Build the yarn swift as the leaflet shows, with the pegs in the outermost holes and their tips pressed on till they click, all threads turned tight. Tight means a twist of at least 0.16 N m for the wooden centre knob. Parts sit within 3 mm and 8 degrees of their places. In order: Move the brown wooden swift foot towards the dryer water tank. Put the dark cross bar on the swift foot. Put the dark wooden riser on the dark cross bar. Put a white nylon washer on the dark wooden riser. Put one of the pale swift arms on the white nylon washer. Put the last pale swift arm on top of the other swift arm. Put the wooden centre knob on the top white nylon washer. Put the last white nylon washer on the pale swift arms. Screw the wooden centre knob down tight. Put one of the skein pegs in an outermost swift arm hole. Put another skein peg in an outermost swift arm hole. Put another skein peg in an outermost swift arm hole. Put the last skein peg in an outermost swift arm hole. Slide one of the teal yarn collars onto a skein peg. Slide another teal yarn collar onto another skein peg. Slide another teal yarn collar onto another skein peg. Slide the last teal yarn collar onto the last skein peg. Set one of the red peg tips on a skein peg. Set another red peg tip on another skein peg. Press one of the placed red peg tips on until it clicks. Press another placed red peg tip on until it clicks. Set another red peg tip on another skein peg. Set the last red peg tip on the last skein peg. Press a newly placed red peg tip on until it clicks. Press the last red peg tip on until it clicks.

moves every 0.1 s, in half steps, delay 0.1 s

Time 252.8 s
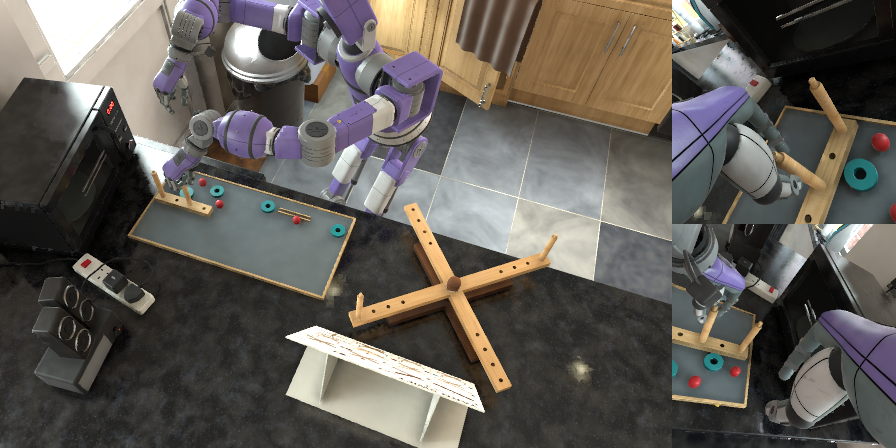C555 R390776540500600500436500423015t515526625i515568626m507543574r490540566e411755629 L395806494500600500586500551013t515473624i515433625m506457574r490460566e490757489

Lt500498500i499502500
Lt500495500i500504500
hold
Lt500496500i500505500
Lt500497500i500504500
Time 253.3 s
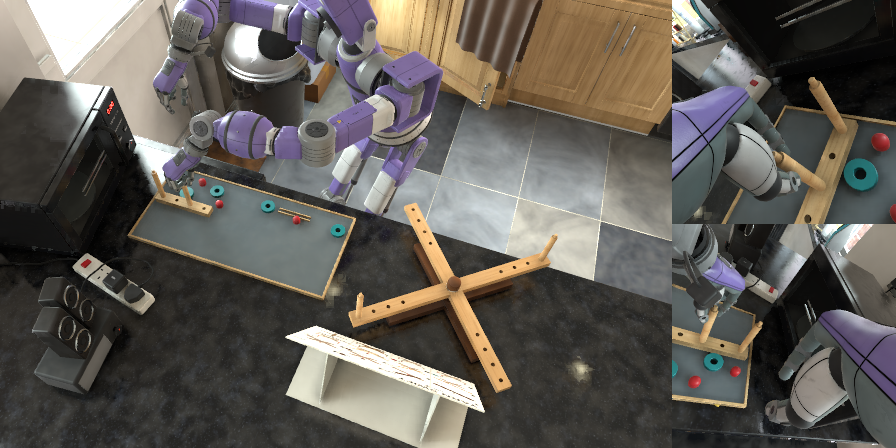C555 R390776540500600500436500423015t515526625i515568626m507543574r490540566e411755629 L395806494500600500586500551007t515469624i515437625m506457574r490460566e490757489

Lt500497500i500504500
Lt500496500i501505500
Lt500498499i500503499
Lt501494498i501507498m500500498r500500498
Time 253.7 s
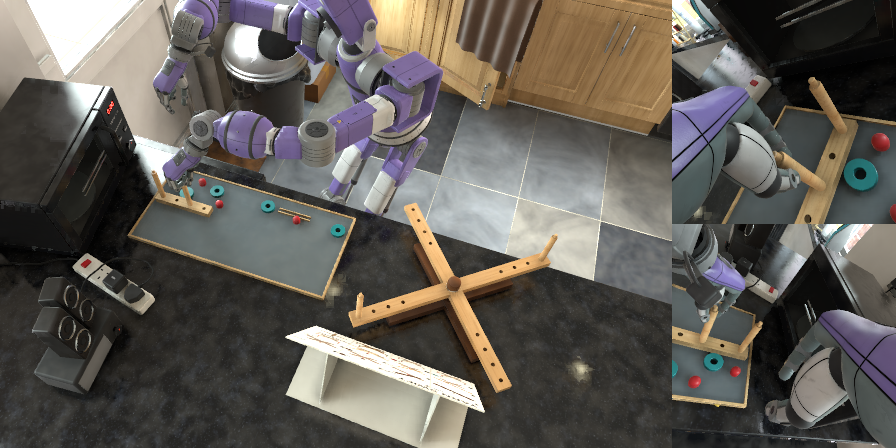C555 R390776540500600500436500423015t515526625i515568626m507543574r490540566e411755629 L395806494500600500586500551003t515467625i516440626m506457574r490460566e490757489

Lt501491497i501509497m500500497r500500497
hold
Lt501490497i502509497m500500497r500500497
Lm500500497r500500497
